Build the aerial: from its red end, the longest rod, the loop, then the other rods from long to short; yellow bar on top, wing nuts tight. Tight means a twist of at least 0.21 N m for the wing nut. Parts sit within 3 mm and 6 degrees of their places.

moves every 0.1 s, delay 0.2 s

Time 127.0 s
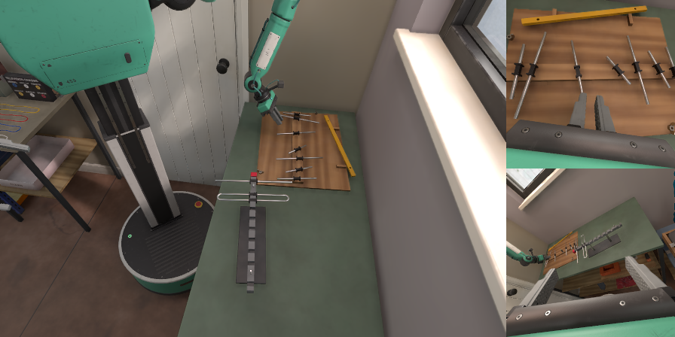C548 R387609343587547514492541409110e281635386 L537700495556581483471499404015e537569517

L517515548501502500500
L514517542
L512517535
L507514525
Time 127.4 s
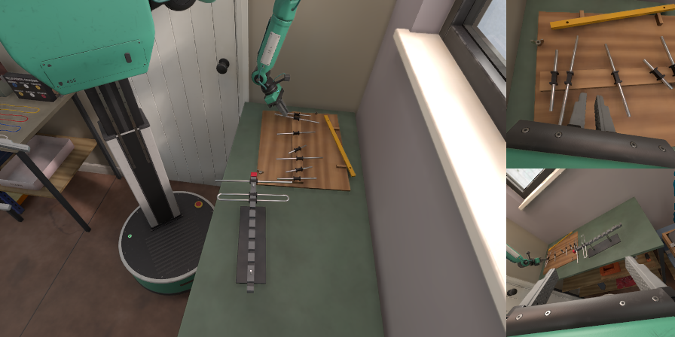C548 R387609343587547514492541409110e281635386 L545706517556581481468500405015e536571518

L504508515
L501503506
hold
L499499500
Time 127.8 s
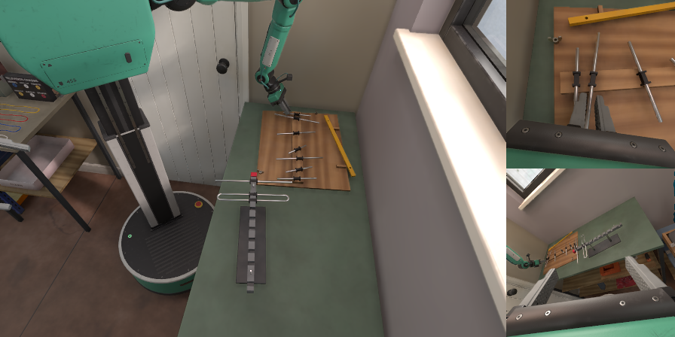C548 R387609343587547514492541409110e281635386 L549712526556581481468500405015e534577519

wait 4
L498499499
hold
hold
hold
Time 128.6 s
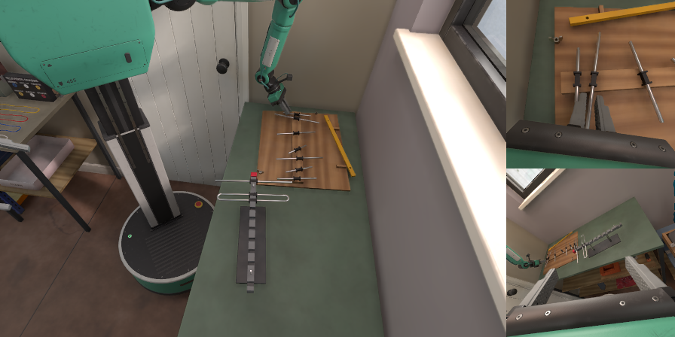C548 R387609343587547514492541409110e281635387 L549712526556581481468500405015e534577520

L502503499
L505507497500499500500
L506511497
L505512497e500513495
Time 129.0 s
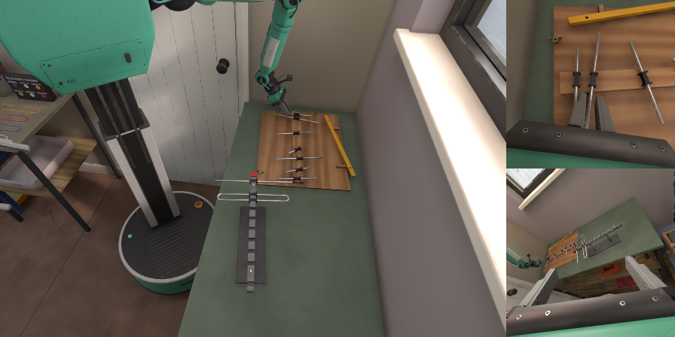C548 R387609343587547514492541409110e281635387 L549713525556581481468500405015e533578520

L504511498e499511497
L503509498e498509499
L501504501500499500500
L500500500
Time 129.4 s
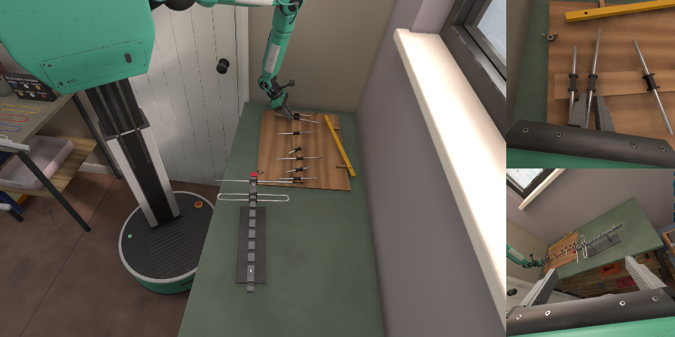C548 R387609343587547514492541409110e281635386 L552719524556581482469500405015e533583518

hold
L499499500500500500486
L499499500
hold
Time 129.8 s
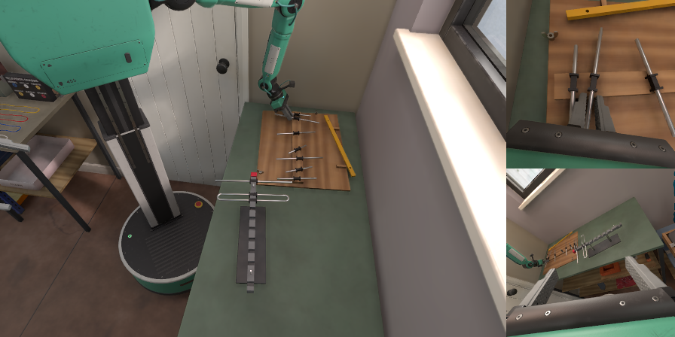C548 R387609343587547514492541409110e281635386 L552719524556581482470500405013e533584518

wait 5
L499494500
L499486499
L497475496
L495467490
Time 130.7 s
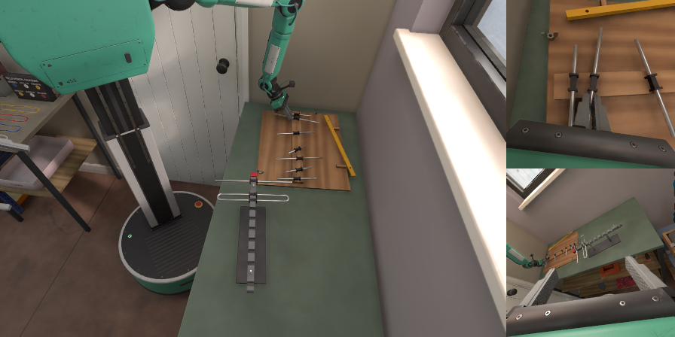C548 R387609343587547514492541409110e281635386 L552719524556581482470500405006e533583518

L490468476
L485475461499499499500
L483482453499498499500
L482487452500498500500
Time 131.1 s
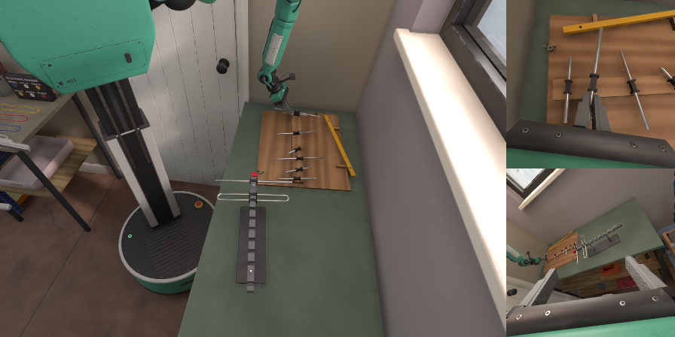C548 R387609343587547514492541409110e281635387 L550707519556581482470500405006e536571518

L482489451500498500500
L482490451499497500500
L481490451499497500500
L481489452500497500500
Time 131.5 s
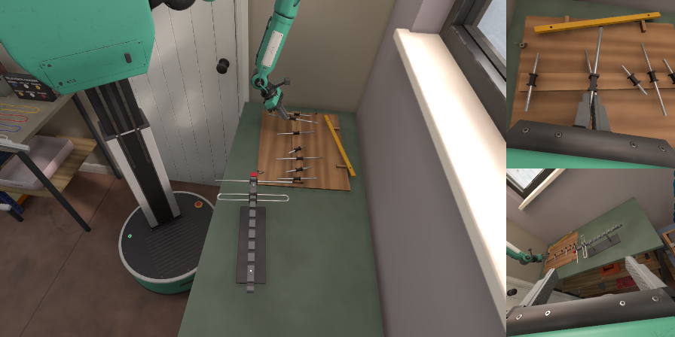C548 R387609343587547514492541409110e281635386 L542700498557581484473500404006e537567517

L482489452500497500500
L482489452500497500500
L482489451500497499500
L481490451499497499500
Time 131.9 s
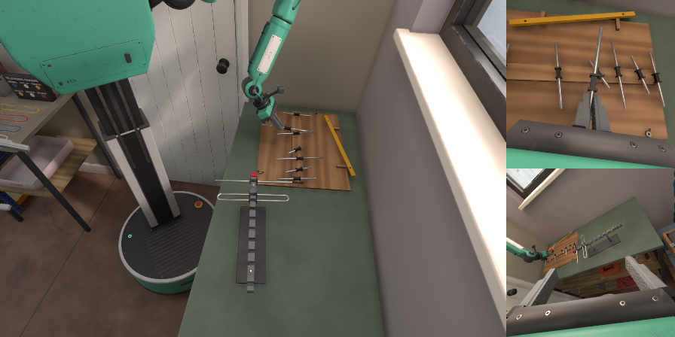C548 R387609343587547514492541409110e281635386 L534696476557581487478500402006e537571516

L481489452499497500500
L482489453500497500500
L481490452500497500500e499535480
L482491452500497500500e498537475
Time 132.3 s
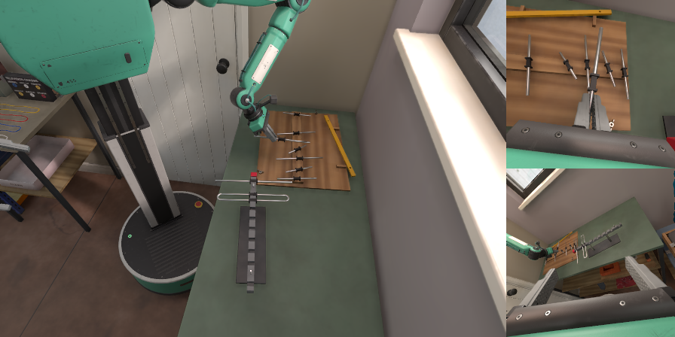C548 R387609343587547514492541409110e281635386 L526691455558581490483500402006e537583512

L482492451499497500500
L481493451499497499500
L481495451500497499500
L481496451500497500500
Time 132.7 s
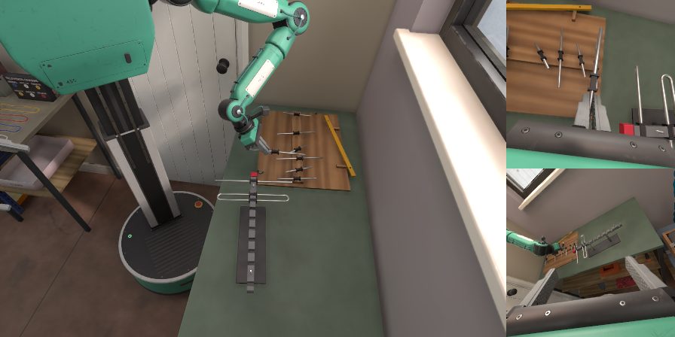C548 R387609343587547514492541409110e281635386 L517688433558581493488500401006e535599502

L482497451499497500500
L482499451499497500500
L482499451500498500500
L481499452500498500500
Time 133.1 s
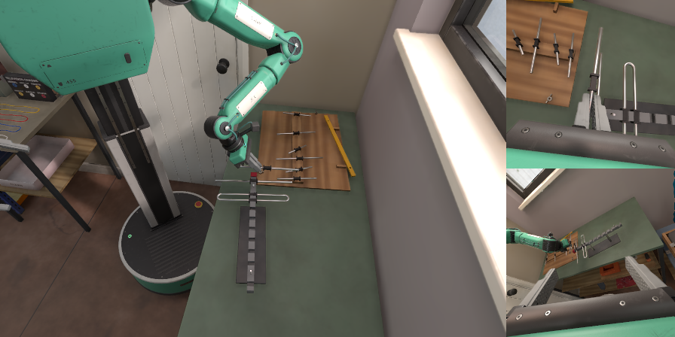C548 R387609343587547514492541409110e281635387 L509686411559581495492500400006e530617486

L482500454
L484502458499498499500
L488509469
L493515482
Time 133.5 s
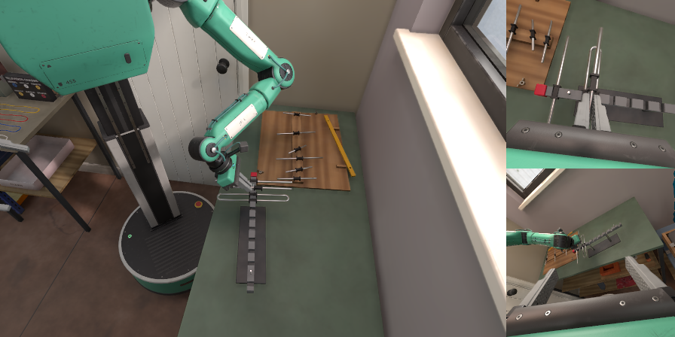C548 R387609343587547514492541409110e281635387 L501686390559581497496500400006e522629466

L497516493500500501500
L499513499
L500507502
L500502502
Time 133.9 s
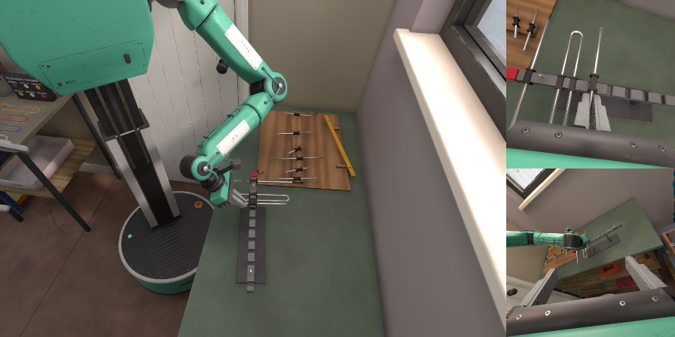C548 R387609342587547514492541409110e281635387 L497691380560580498497500400006e517634457

hold
hold
hold
hold
hold
